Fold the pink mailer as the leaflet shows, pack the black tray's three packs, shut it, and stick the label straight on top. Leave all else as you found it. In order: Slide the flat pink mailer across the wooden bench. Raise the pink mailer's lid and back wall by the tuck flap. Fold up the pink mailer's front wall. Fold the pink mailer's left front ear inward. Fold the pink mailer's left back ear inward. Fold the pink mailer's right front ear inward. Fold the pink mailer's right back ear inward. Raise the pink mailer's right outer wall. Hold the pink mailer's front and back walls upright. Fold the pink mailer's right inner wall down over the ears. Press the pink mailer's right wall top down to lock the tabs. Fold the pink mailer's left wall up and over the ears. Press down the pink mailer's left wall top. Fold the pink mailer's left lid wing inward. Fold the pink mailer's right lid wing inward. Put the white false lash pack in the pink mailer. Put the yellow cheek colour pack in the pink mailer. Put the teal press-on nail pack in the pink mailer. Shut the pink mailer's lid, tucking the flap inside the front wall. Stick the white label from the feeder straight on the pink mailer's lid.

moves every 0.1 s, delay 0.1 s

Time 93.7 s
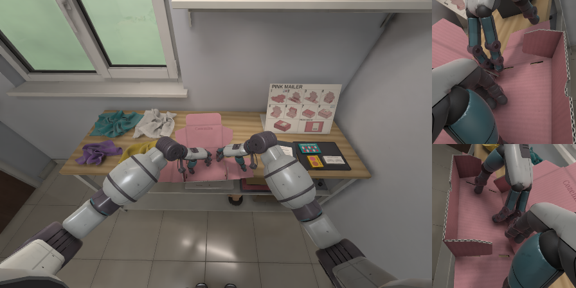C550 R519673363502600504411500546119t521486652i530630653m505631654e593646257 L476682363500600501419500441072t522488654i530397655m505393655e383632262 E501550

R527495497492510507500e508501487 Li501499500
R535493492497507507500e519499477
R536492484504501505500e525498468 Lt497498499i501498500m499499501
R531492479510495503500
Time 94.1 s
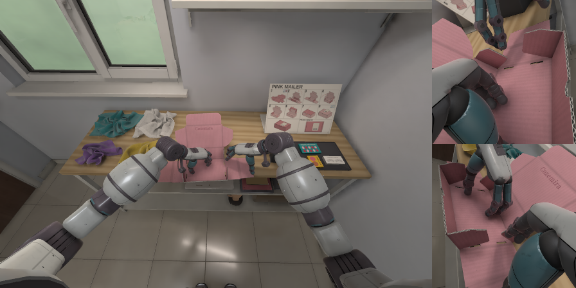C550 R531670359491600496418495557119t521486652i530630653m505631654e597647251 L476682362499600501419500441072t522488654i530397655m505394655e383632262 E501550

R524495476514492502500 L497520498i500497500m499500501
R520498474515491502500 Lm500500502
R519506469514492504500e519495445 Lm500501502
R520515464513494507500e514495436 Li500497501
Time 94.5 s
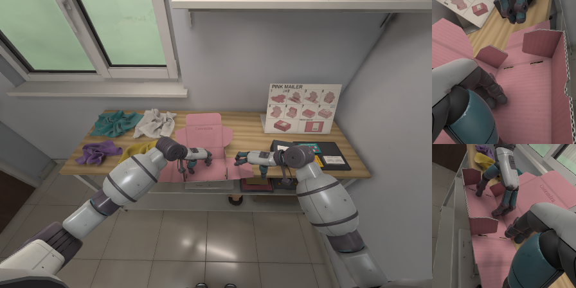C550 R541667349487598515413481546119t521486652i530630653m505630654e608645233 L476682362500600501419500441073t522489653i530397654m505393654e383632261 E501550

R519525461511497509500e508495431 Lm500502502
R516531460509499510500e501494433 Li500496501
R514534461507500511500e493494437 Lt497497500
R513535461506500511500e487495443 Lt497497501i500495500m500503502
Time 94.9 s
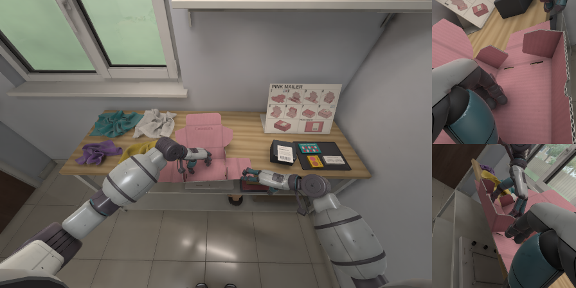C550 R548676333473592529415463538119t521486652i530630653m505630654e612643206 L476682362500600501419501441072t522488653i530397655m505394655e382632261 E501550

R510528471505500508500e489496459
R504515487 Lm500503501
Li500496500m501504501
hold
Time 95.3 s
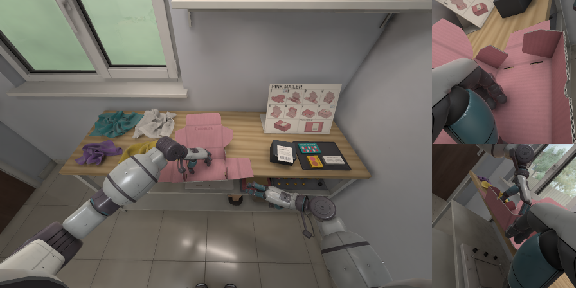C550 R551684324464587535419453535119t521486652i530630653m505630654e608641189 L476682363499600501420500441073t521488654i530395655m505394655e383632262 E501550

Li500497500
R498515502501500503500 Lm501504501
R496536504503500508500 Li500498499
R494552505504500511500 Lt496497499m501505501
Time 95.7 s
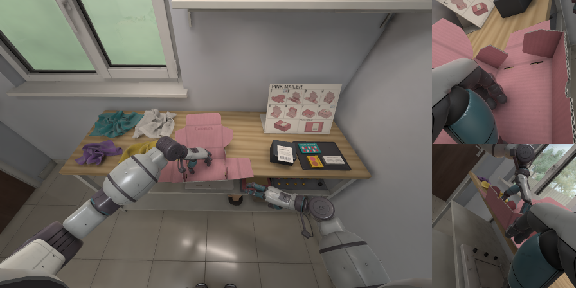C550 R550688324462585536421450535119t521486652i530630653m505630654e607642189 L476682363499600501420500441073t522489654i530395655m505394655e383632262 E501550

R493555506505501512500
R493547513505501510500 Li499499500
R492537523503500508500 Li499499501
R491522534502500504500 Lm501505502
